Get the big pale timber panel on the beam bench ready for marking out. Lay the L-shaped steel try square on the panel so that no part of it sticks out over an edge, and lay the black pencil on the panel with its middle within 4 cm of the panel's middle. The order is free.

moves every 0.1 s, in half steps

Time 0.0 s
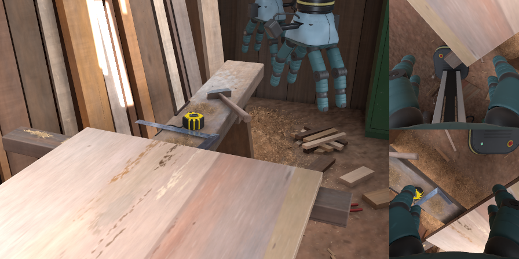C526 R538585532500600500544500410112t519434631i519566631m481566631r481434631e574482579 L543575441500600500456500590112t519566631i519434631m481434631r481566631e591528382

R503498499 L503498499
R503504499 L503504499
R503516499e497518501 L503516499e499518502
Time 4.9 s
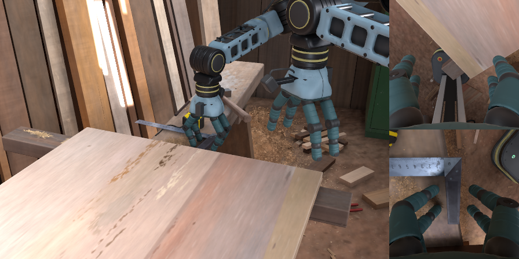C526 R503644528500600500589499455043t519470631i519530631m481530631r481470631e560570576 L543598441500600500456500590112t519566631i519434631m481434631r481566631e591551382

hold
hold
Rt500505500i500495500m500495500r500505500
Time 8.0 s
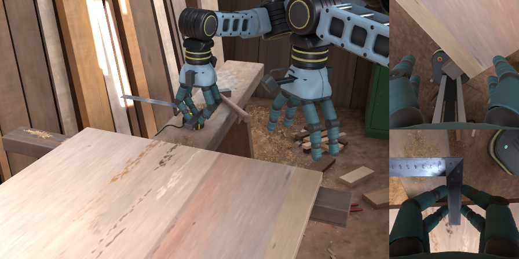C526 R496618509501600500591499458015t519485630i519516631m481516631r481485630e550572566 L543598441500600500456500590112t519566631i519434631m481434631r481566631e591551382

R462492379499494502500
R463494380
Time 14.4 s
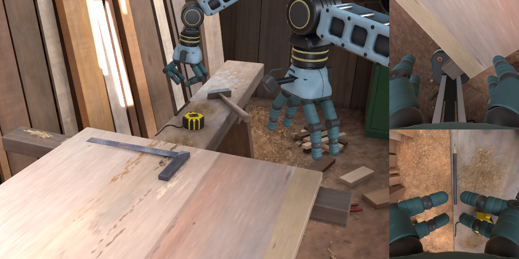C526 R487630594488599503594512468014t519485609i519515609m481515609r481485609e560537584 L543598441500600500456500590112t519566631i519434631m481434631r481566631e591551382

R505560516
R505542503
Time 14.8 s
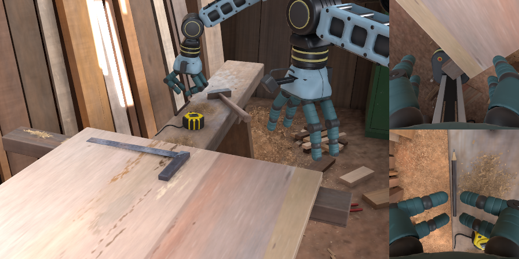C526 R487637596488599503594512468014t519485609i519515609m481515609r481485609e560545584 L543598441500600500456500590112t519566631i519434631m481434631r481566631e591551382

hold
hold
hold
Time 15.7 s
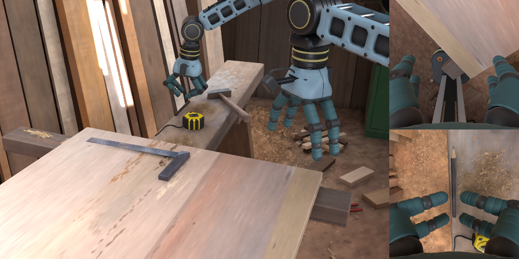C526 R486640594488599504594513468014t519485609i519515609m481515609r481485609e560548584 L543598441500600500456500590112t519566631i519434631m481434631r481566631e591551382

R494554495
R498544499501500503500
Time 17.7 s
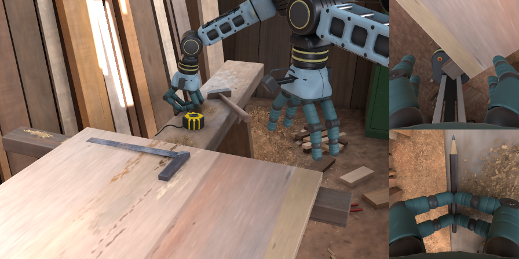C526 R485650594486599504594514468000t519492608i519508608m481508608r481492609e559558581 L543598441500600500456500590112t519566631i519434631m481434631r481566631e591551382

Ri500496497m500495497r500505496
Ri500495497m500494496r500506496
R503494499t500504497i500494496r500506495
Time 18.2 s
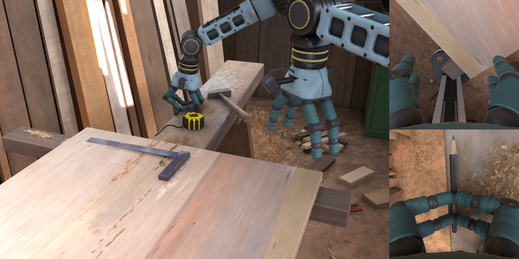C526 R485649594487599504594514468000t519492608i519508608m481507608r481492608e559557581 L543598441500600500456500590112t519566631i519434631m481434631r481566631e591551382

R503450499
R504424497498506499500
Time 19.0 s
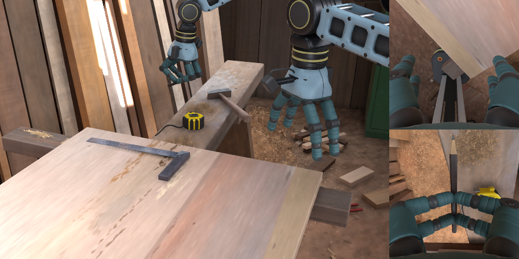C526 R483623580488599500582509444000t519492608i519507608m481508608r481492608e560537584 L543598441500600500456500590112t519566631i519434631m481434631r481566631e591551382

R486486380483544498500
R487494378483544498500
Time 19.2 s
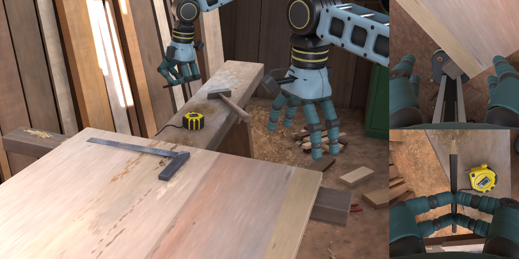C526 R482621569489599496574506433000t519492608i519507608m481508608r481492608e559541584 L543598441500600500456500590112t519566631i519434631m481434631r481566631e591551382

R486496375483542498500
R486496375485542499500
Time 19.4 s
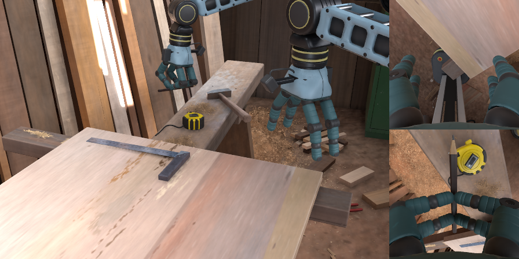C526 R480621558489599493564502423000t519492608i519507608m481508608r481492608e558549583 L543598441500600500456500590112t519566631i519434631m481434631r481566631e591551382

R486496375485542499500
R486496375485544499500
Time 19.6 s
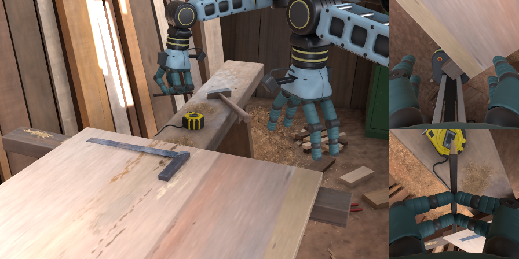C526 R479621546488599490553498415000t519492608i519507608m481508608r481492608e556556580 L543598441500600500456500590112t519566631i519434631m481434631r481566631e591551382

R488496376485544499500
R488496376485542499500
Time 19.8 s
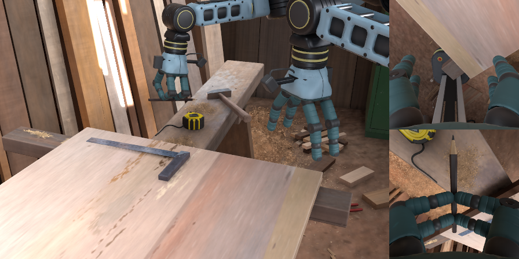C526 R478621535487598487541493409000t519492608i519507608m481508608r481492608e554563576 L543598441500600500456500590112t519566631i519434631m481434631r481566631e591551382

R488496376485542499500
R486496375483542498500
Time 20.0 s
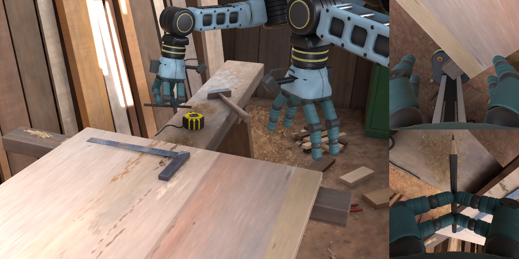C526 R476621524486598485528489405000t519492608i519507608m481508608r481492608e551568570 L543598441500600500456500590112t519566631i519434631m481434631r481566631e591551382

R486496375483542498500
R487496378485542499500
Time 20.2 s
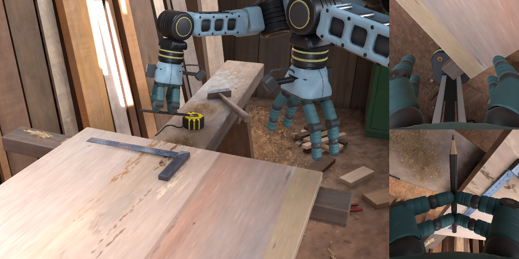C526 R475620512485597482515484403000t519492608i519507608m481508608r481492608e548572564 L543598441500600500456500590112t519566631i519434631m481434631r481566631e591551382

R487496378485544499500
R488496376485544499500
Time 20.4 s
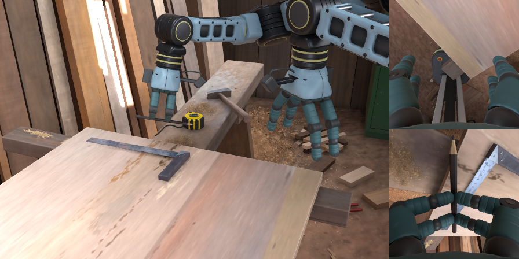C526 R473620501483596479502479402000t519492608i519507608m481507608r481492608e545575557 L543598441500600500456500590112t519566631i519434631m481434631r481566631e591551382

R488496376485544499500
R488496376485542499500
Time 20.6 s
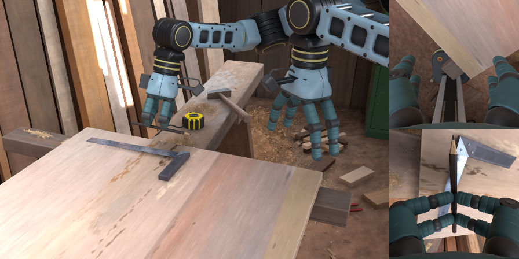C526 R472620490481596478488475404000t519492608i519507608m481507608r481493608e542578549 L543598441500600500456500590112t519566631i519434631m481434631r481566631e591551382

R488496376485542499500
R488496376485542499500
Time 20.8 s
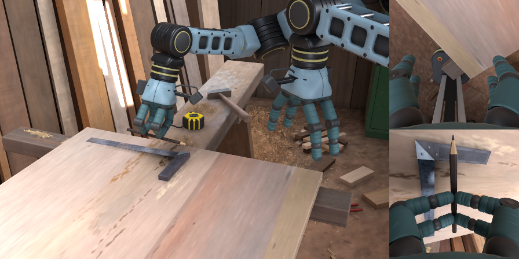C526 R471620479479595476475471408000t519492608i519507608m481508608r481493608e540579541 L543598441500600500456500590112t519566631i519434631m481434631r481566631e591551382

R488496376485542499500
R488496376484542501500
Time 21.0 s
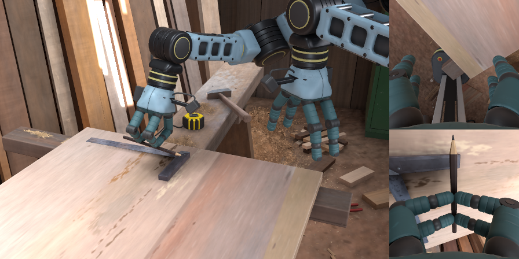C526 R469620467476594475463467413000t519492608i519507608m481508608r481493608e539579532 L543598441500600500456500590112t519566631i519434631m481434631r481566631e591551382

R489498377484544501500
R489498377485544499500
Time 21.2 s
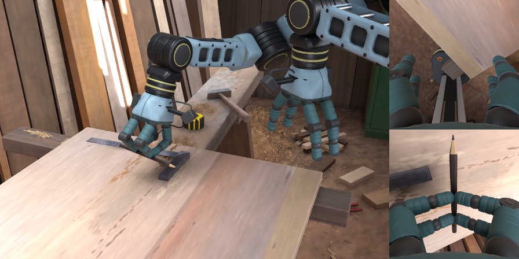C526 R468619456473593474452463421000t519492608i519507608m481508608r481493608e538579523 L543598441500600500456500590112t519566631i519434631m481434631r481566631e591551382

R488502381485544499500
R489520391487542500500
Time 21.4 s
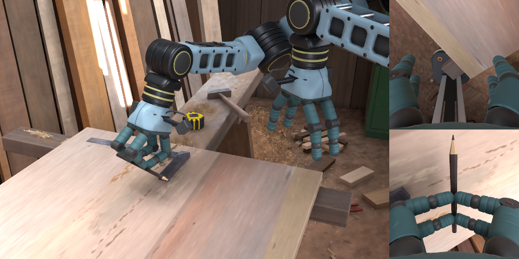C526 R467619445470592474441461430000t519492608i519507608m481508608r481493608e538576512 L543598441500600500456500590112t519566631i519434631m481434631r481566631e591551382

R492542408487538500500
R496558439490528502500t500505496m500492494r500508493
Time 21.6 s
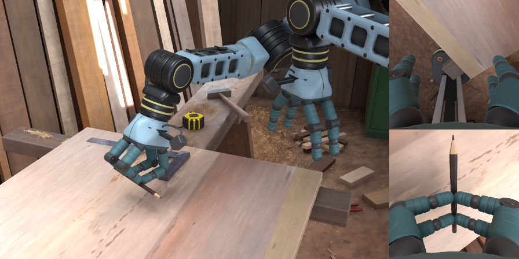C526 R466623435468591474432459439000t519492608i519507608m481508608r481493608e539573503 L543598441500600500456500590112t519566631i519434631m481434631r481566631e591551382

R500564470493518501500
R502556492
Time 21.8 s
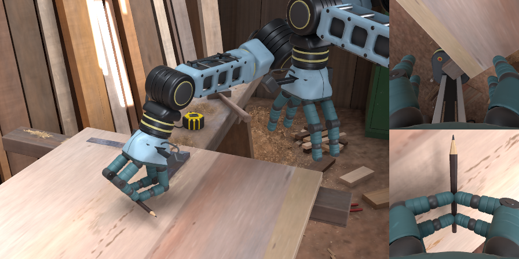C526 R465628431466590474428457445000t519492608i519507608m481507608r481493608e541572497 L543598441500600500456500590112t519566631i519434631m481434631r481566631e591551382

R502540501
R503522504
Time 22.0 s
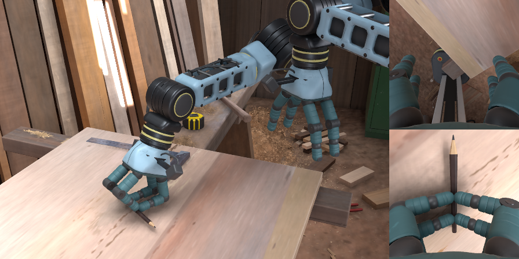C526 R465633431466590474428457446000t519492608i519508608m481507608r481493608e541571496 L543598441500600500456500590112t519566631i519434631m481434631r481566631e591551382

hold
hold
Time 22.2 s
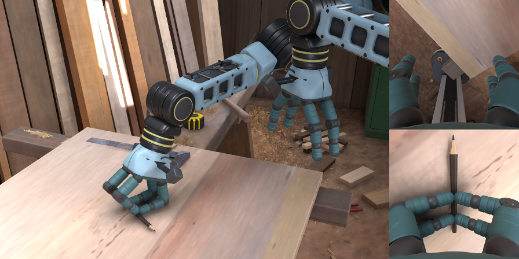C526 R465634431465590474428457446000t519492608i519508608m481507608r481493608e542571495 L543598441500600500456500590112t519566631i519434631m481434631r481566631e591551382

hold
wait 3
R504498505
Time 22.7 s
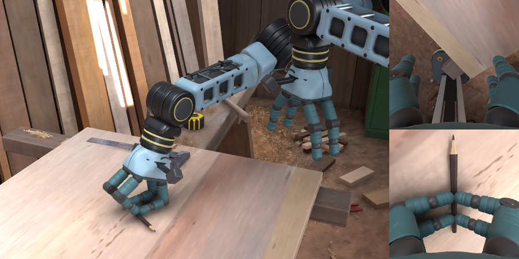C526 R465634431465590474428457446000t519492608i519508608m481507608r481493608e542571495 L543598441500600500456500590112t519566631i519434631m481434631r481566631e591551382

hold
hold
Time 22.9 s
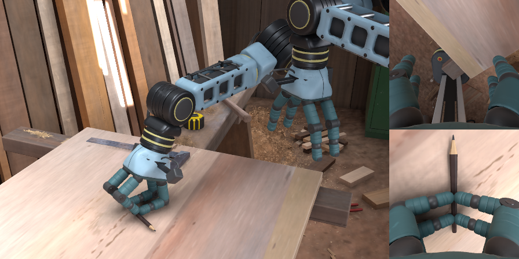C526 R465634432465590474428457446000t519492608i519508608m481507608r481493608e542572496 L543598441500600500456500590112t519566631i519434631m481434631r481566631e591551382

hold
hold
Rt500502498i500497498m500496497r500504496
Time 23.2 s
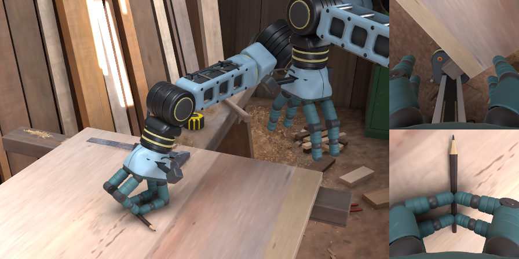C526 R465634432465590474428457446000t519492608i519508608m481507608r481492608e542572496 L543598441500600500456500590112t519566631i519434631m481434631r481566631e591551382

Rt500499500i500500499m500500501r500500501
Rt500498500i500502500m500502500r500498500
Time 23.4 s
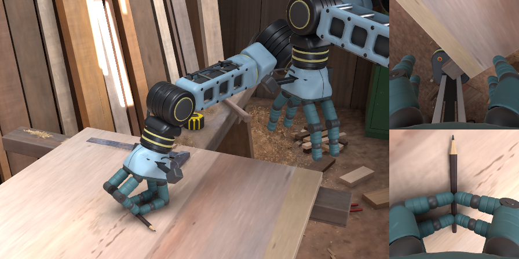C526 R465634432465590474428457446000t519492608i519508608m481508609r481492609e542572496 L543598441500600500456500590112t519566631i519434631m481434631r481566631e591551382

Rt500496500i500505500m500505500r500495500
Rt500495500m500505500r500495500
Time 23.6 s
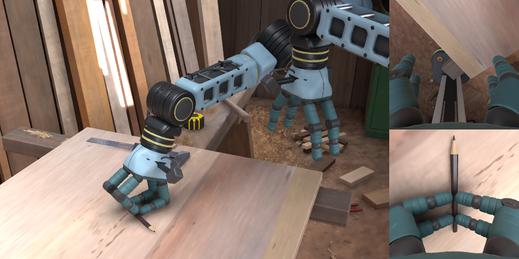C526 R465634432465590474428457446004t519490608i519510608m481510609r481490608e542572496 L543598441500600500456500590112t519566631i519434631m481434631r481566631e591551382

Ri500504500m500504500r500495500
hold
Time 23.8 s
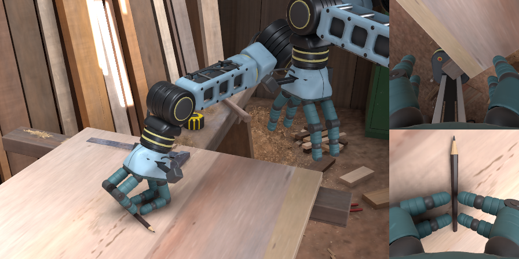C526 R465634432465590474428457446009t519488608i519512608m481513609r481488608e542572496 L543598441500600500456500590112t519566631i519434631m481434631r481566631e591551382

Rt500498501i500501500r500497501
R503490504t500486501i500512501m500512500r500485501
R503472504t500483502m500512501r500482502
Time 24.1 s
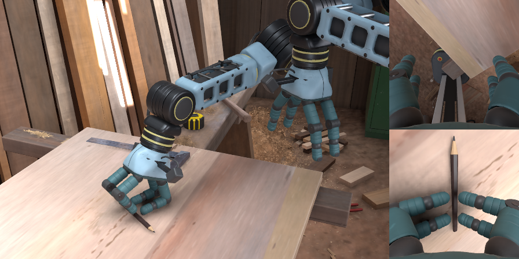C526 R465634432465590474428457446013t519485608i519514608m481514609r481485608e542572496 L543598441500600500456500590112t519566631i519434631m481434631r481566631e591551382

R506450505t500483501r500482501
R512428506t500493501r500493501
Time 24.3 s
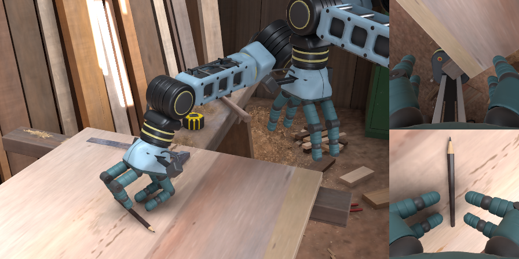C526 R465630432465590474428457446032t519475609i519523609m481523609r481475609e541573498 L543598441500600500456500590112t519566631i519434631m481434631r481566631e591551382

R522412514t500499500r500499500
R534406525t500500501r500500501e489516555
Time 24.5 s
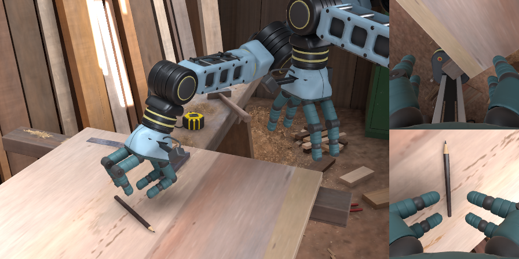C526 R467622433465590474428456446033t519475610i519524609m481524610r481475610e540574502 L543598441500600500456500590112t519566631i519434631m481434631r481566631e591551382

R544410532t500501500r500501500
R550422535
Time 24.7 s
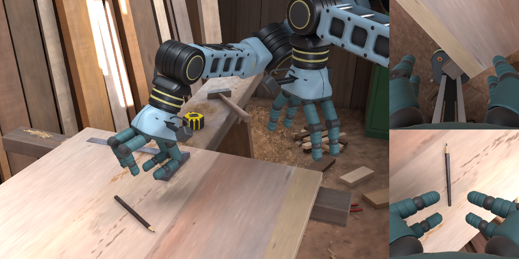C526 R470614436465590474428456446034t519475610i519524609m481524610r481475610e539576508 L543598441500600500456500590112t519566631i519434631m481434631r481566631e591551382

R545434530
R537448524
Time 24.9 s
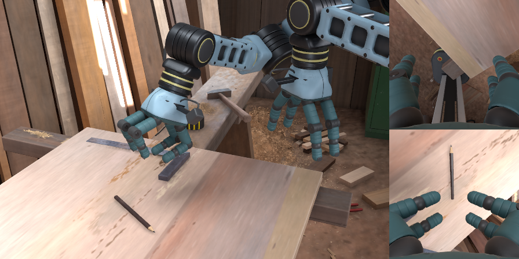C526 R474608439465590473428456446033t519475610i519524609m481524610r481475610e539578512 L543598441500600500456500590112t519566631i519434631m481434631r481566631e591551382

R527466517
R515482510
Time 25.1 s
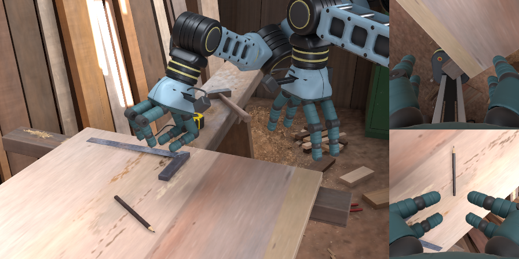C526 R477604440465590473428456446033t519475610i519524609m481525610r481475610e539578514 L543598441500600500456500590112t519566631i519434631m481434631r481566631e591551382

hold
R502496501
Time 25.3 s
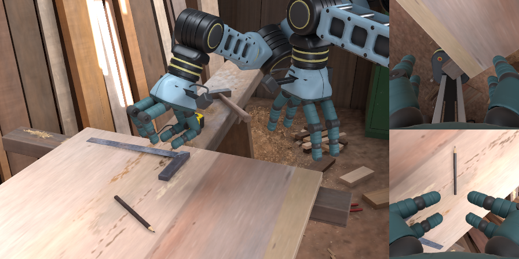C526 R477603441465590474428456446033t519475610i519524609m481525610r481475610e539578514 L543598441500600500456500590112t519566631i519434631m481434631r481566631e591551382

hold
hold
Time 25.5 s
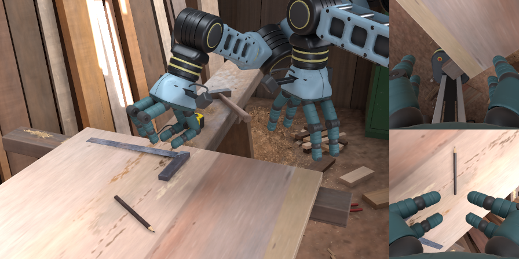C526 R477603441465590474428457446033t519475610i519524609m481525610r481475610e539578514 L543598441500600500456500590112t519566631i519434631m481434631r481566631e591551382

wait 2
R501498498
hold
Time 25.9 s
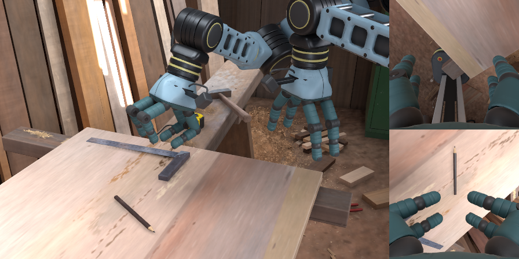C526 R477603441465590474428457446033t519475610i519524609m481525610r481475610e539578514 L543598441500600500456500590112t519566631i519434631m481434631r481566631e591551382

hold
R503500499
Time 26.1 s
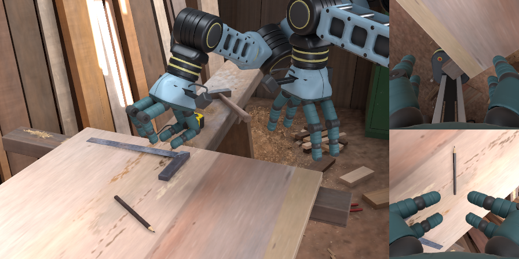C526 R477603441465590474428457446033t519475610i519524609m481525610r481475610e539578514 L543598441500600500456500590112t519566631i519434631m481434631r481566631e591551382

hold
hold
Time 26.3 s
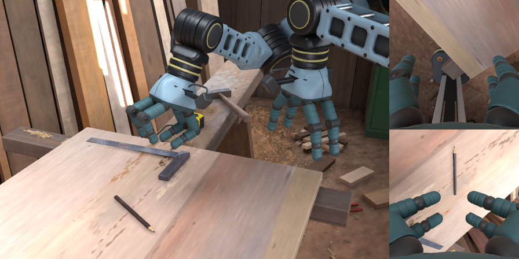C526 R477603440465590474428457446033t519475610i519524609m481525610r481475610e539578514 L543598441500600500456500590112t519566631i519434631m481434631r481566631e591551382

hold
hold
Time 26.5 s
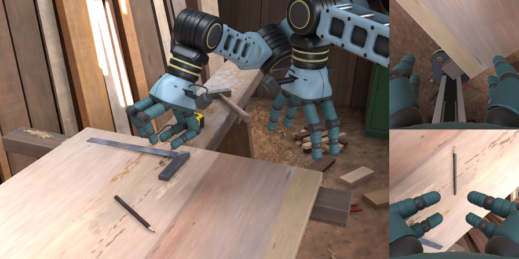C526 R477603440465590474428457446033t519475610i519524609m481525610r481475610e539578514 L543598441500600500456500590112t519566631i519434631m481434631r481566631e591551382

hold
hold
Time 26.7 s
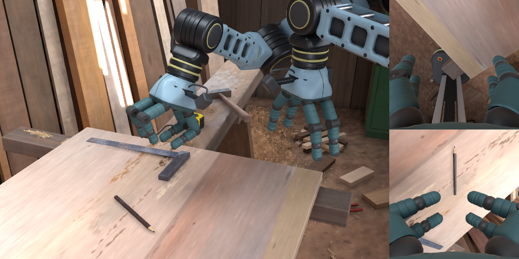C526 R477603440465590474428457446033t519475610i519524609m481525610r481475610e539578514 L543598441500600500456500590112t519566631i519434631m481434631r481566631e591551382

done
